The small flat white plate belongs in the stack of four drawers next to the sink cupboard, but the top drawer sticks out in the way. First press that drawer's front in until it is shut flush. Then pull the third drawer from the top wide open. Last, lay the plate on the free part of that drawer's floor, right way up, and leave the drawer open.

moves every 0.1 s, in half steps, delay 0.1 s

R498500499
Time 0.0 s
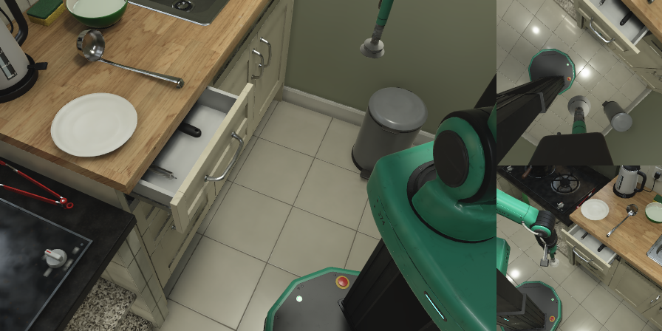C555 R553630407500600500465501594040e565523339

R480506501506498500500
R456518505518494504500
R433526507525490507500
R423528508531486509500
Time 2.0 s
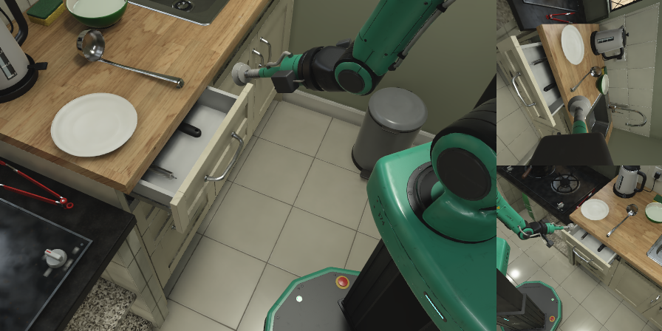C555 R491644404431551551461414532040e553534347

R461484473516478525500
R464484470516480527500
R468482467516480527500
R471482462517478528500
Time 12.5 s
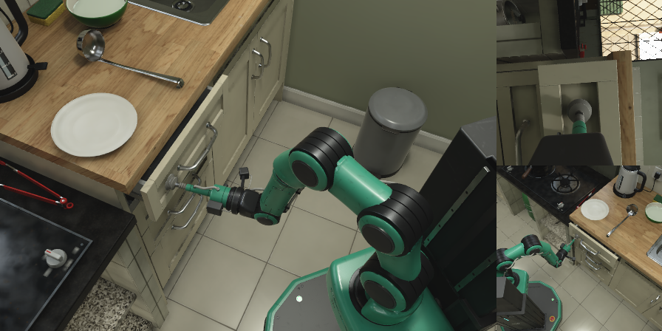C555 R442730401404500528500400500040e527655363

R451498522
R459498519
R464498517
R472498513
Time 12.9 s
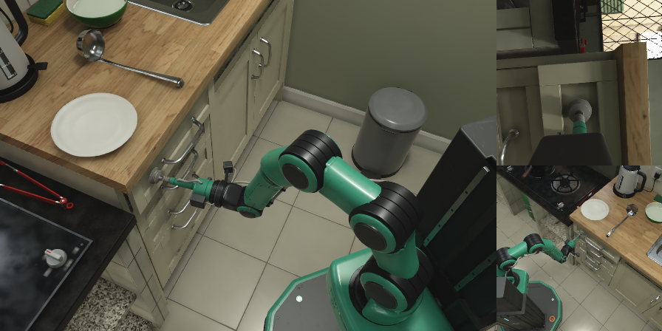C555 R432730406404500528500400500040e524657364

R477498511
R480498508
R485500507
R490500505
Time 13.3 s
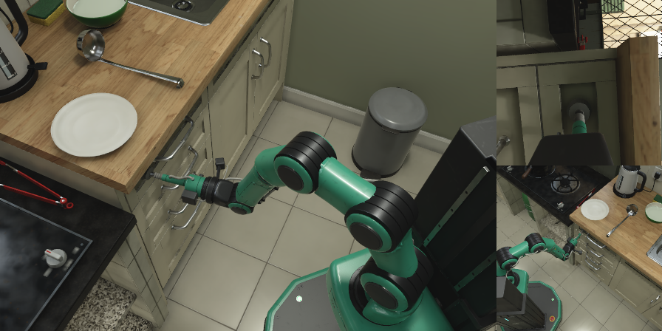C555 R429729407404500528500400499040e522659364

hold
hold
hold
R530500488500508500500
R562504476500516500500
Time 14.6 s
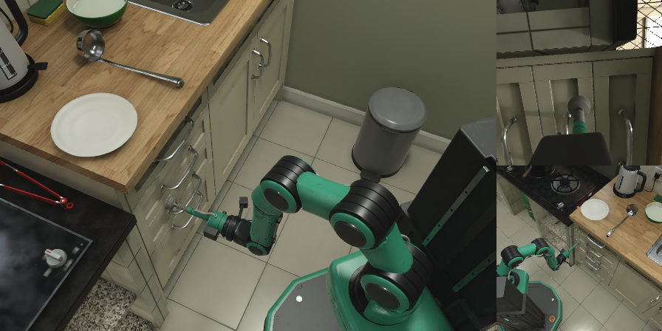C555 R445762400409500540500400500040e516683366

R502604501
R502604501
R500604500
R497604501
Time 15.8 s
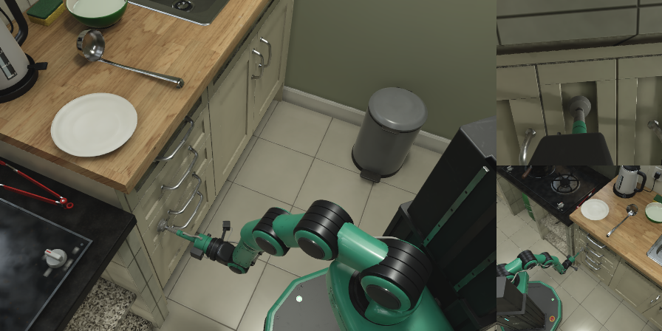C555 R431801407409500541500400500040e514726363

R497498501
R497498501
hold
hold
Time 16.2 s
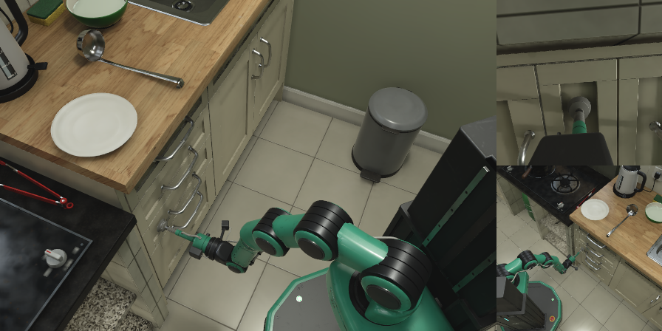C555 R431801407409500541500400500000e514726363

hold
hold
R505500498
R520500492
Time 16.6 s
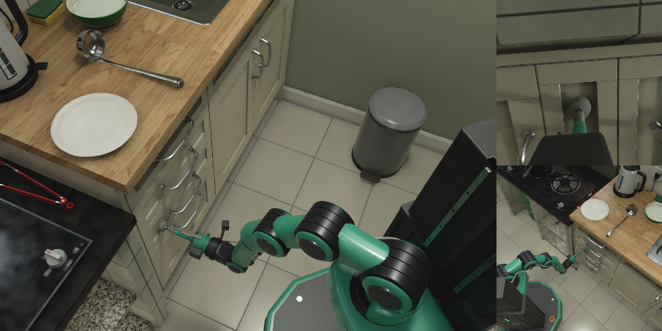C555 R431801407409500541500400500000e514727363

R538500484
R558500477
R576502468
R585502465
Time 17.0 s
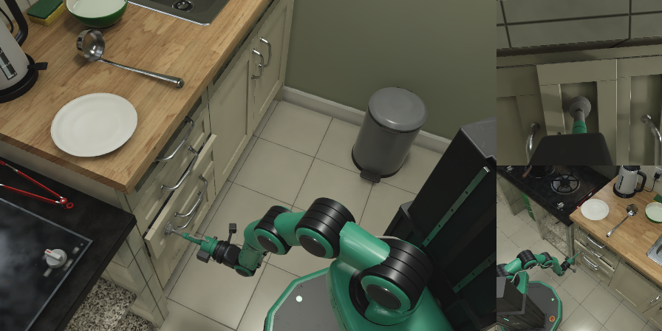C555 R441801402409500541500400500000e516724364

R590502465
R595502463
R600502460
R603502459
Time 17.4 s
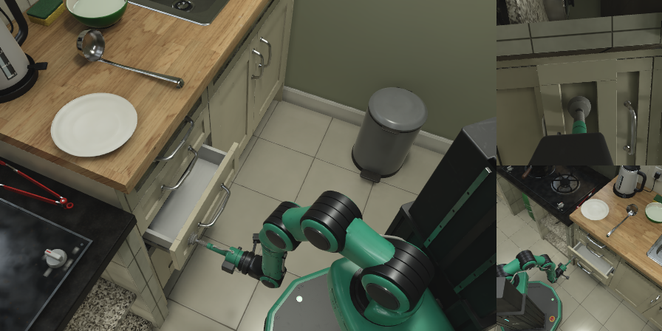C555 R461801393409500541500400500000e522722366

R597502461
R587502466501502498500
R574502472
R562502476501504498500
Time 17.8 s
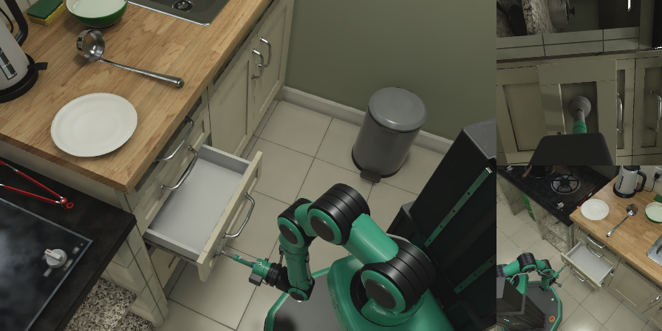C555 R479801385409500541500400500000e530723369

R549502482
R536502488501506498500
R524502492501504498530
R514502497
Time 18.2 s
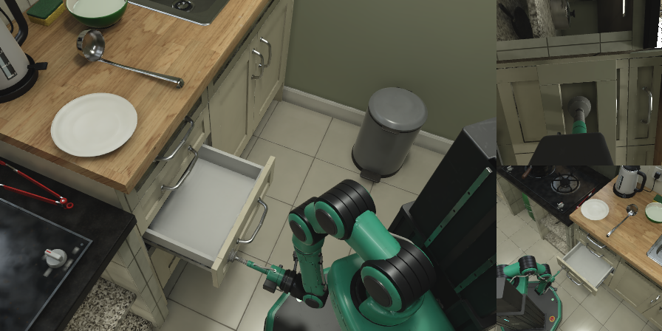C555 R486801381409500542500400500000e536725370

hold
R506502502
R504500500
R505500498
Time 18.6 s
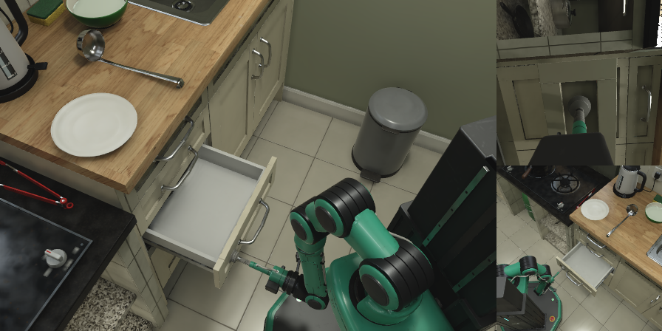C555 R488801381410500543500400500040e537725371

R508502495
R518502492
R526500488
R532500484
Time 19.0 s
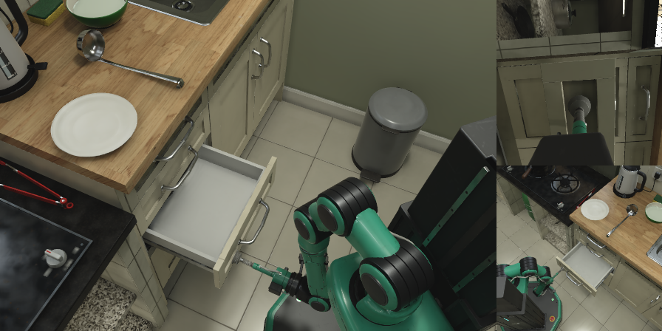C555 R491802380410500543499400500040e540726372

R526500486
hold
R503500499
hold
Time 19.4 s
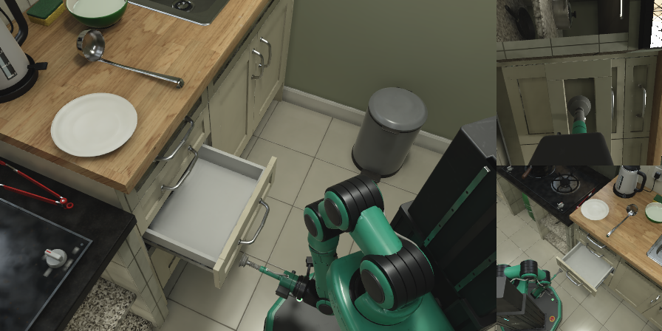C555 R495802378410500543499400500040e545726373

hold
R498498499
R498490499e498492499
R500480500e500482500
R500472500e501474498
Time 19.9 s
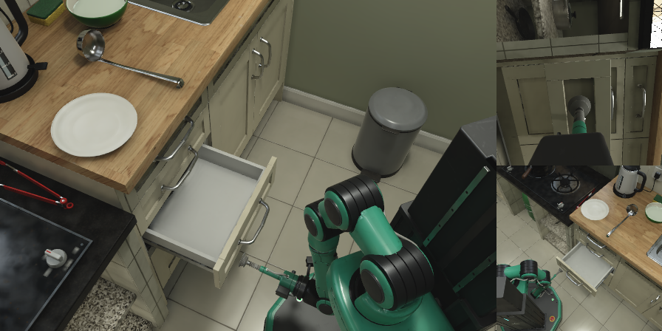C555 R495800378410500543499400500040e545724373

R500464500e500466500
R498454499e499458502
R500446500e499450502
R500450500e500452500
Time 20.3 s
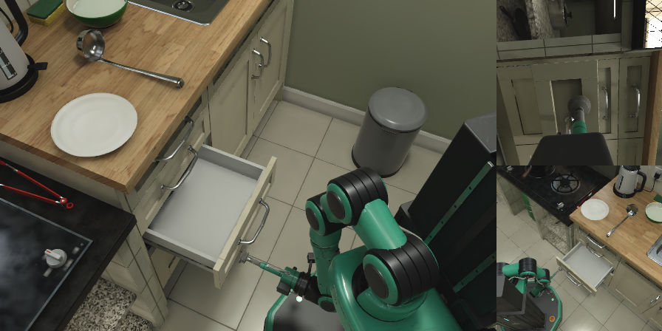C555 R495791378410500543500400500040e544715373

R500458500e501458498
R498456499e498458499
R498456499e498458499
R500456500e500458500
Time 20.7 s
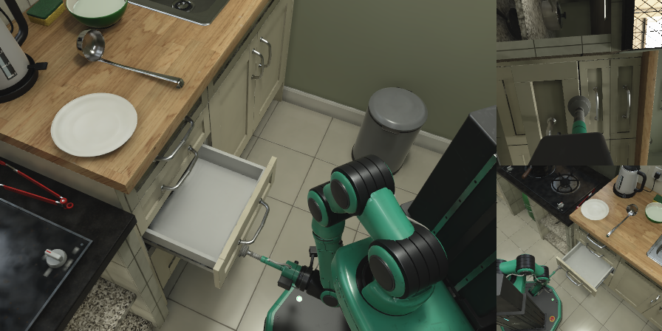C555 R495781378410500543499400500040e544705373

R500460500e503462499
R500458500e500460500
R501460498e500462500
R500460500e501462498
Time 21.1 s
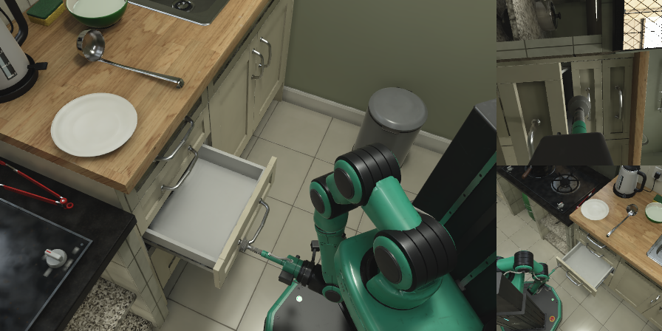C555 R495772378410500543499400500040e544696373

R498460499e501462498
R498460499e498462499
R500462500e500464500
R500464500e500464500
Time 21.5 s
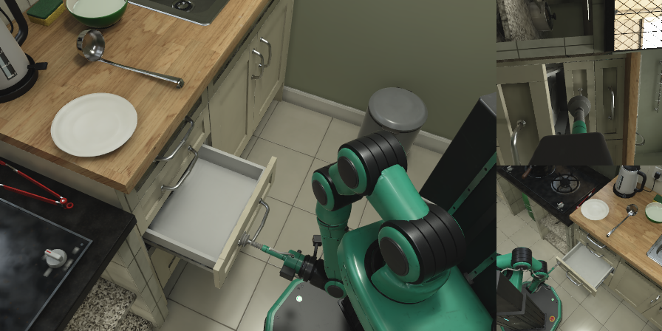C555 R495764378410500543499400500040e544688373

R500464500e501466498
R498462499e500464500
R498464499e500466500
R500468500e501470498
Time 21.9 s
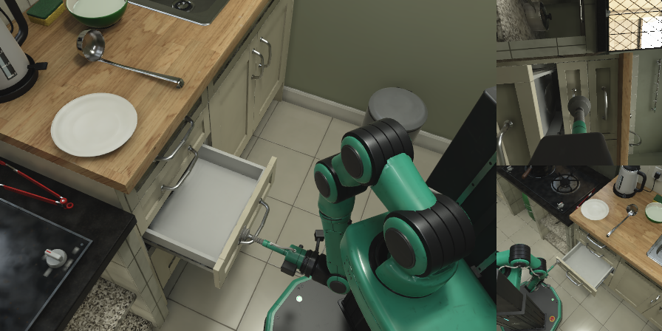C555 R495756378410500543499400500040e544680373

R500468500e501470498
R500466500e500468500
R498466499e500468500
R500468500e500470500
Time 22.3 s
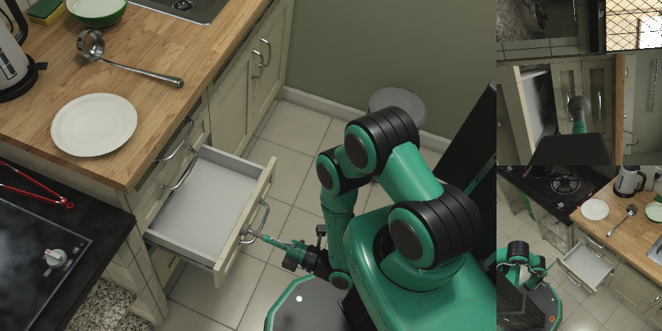C555 R495749378410500543499400500040e544673373

R500470500e503470499
R500470500e501472498
R498476499e501476498
R498484499e501486496
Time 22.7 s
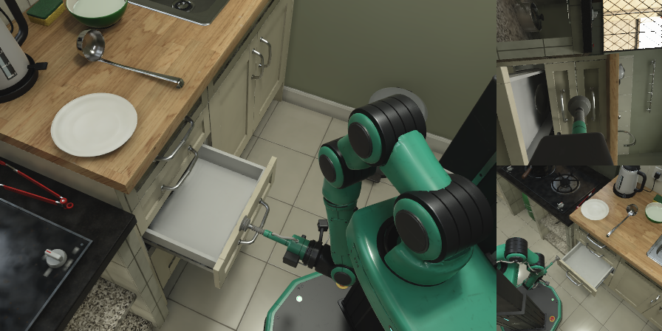C555 R495742378410500543499400500040e545667373

hold
hold
hold
hold
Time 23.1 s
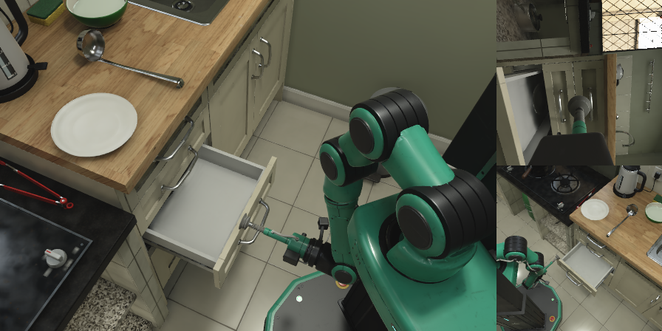C555 R495741378410500543500400500040e545666373

R496514518495504492500
R491532537487506483500
R486540550483508477500
R486542555481510472500
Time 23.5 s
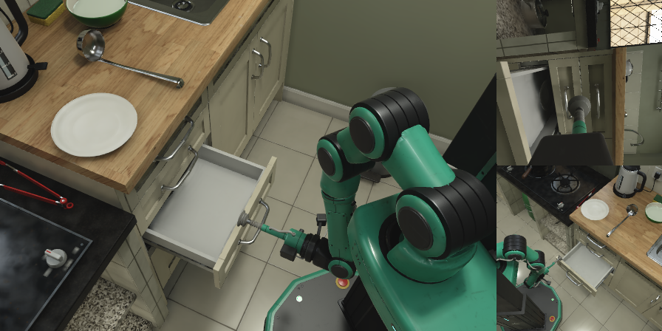C555 R493747385412513546489401507040e542662375

R486542555479510471500
R487542553479510471500
R488540551479512471500
R488536551479512469500
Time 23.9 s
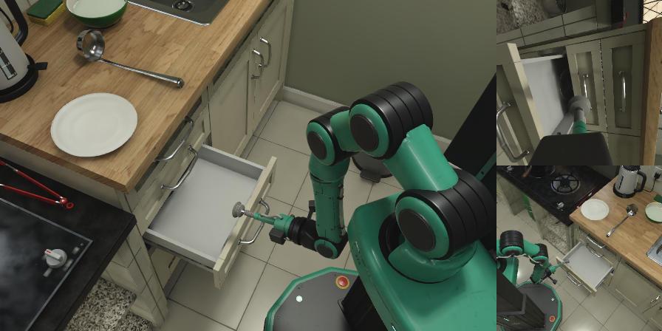C555 R490756396421538548470408524040e536652377

R489534547479512469500
R490532545481512472500
R490530543481514472500
R491524541481514470500
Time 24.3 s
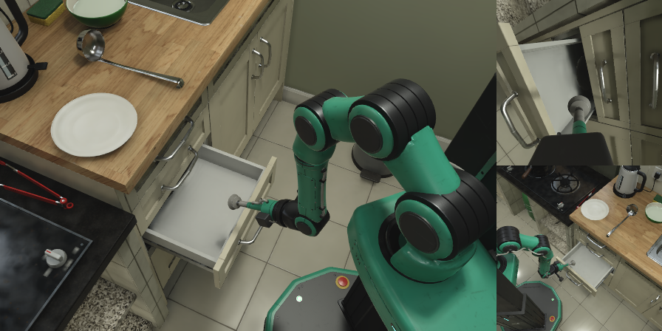C555 R488763406436560548455420540040e529643378

R492522538481514470500
R493520536481516472500
R494516534478516473500
R495514532478516473500
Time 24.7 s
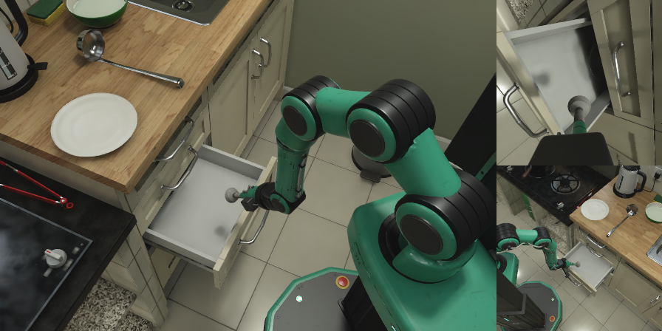C555 R487767415455578544445437556040e523635377

R498512529478516473500
R499510525476514474500
R501508526474514478500
R504506525471514481500
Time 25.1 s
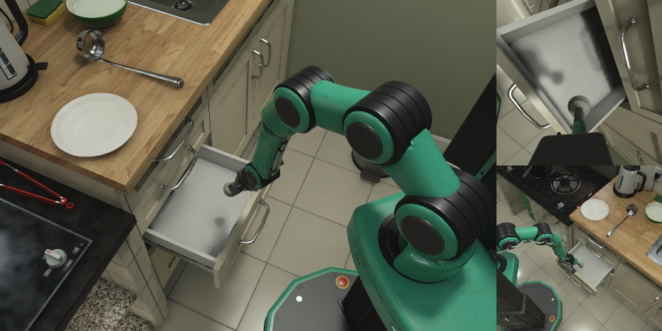C555 R486770421475591533443459571040e520632379

R504508518469512486500
R505508515467510490500
R509510510470508493500
R509508510477508498500
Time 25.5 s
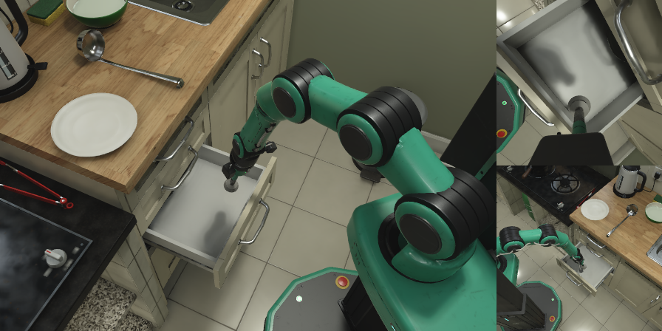C555 R487772425484598513446481582040e521635386

R505506504487504501500
hold
R501498498500500500500
R501498498
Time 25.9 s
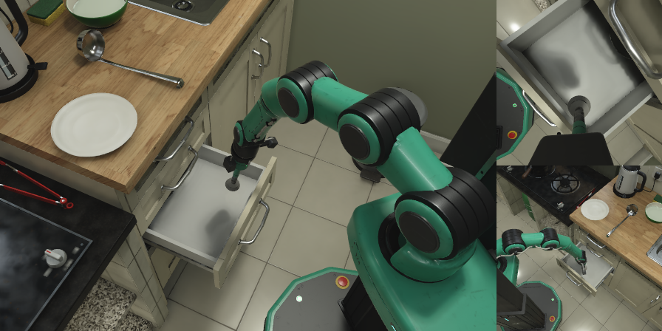C555 R488773425484598507448485584040e523637387

hold
R500504500
R501532498
R501562496
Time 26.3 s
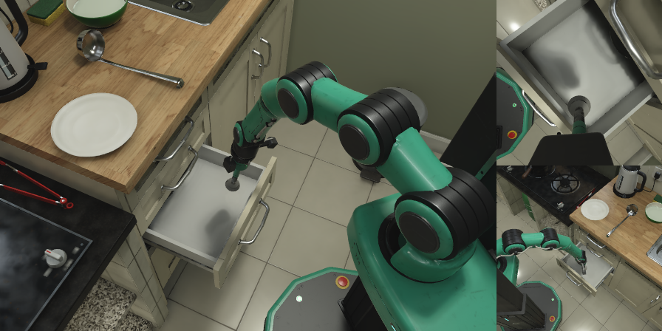C555 R488775426484598507448485584040e523640387

R503578497
R503578499
R505570498
R511560493
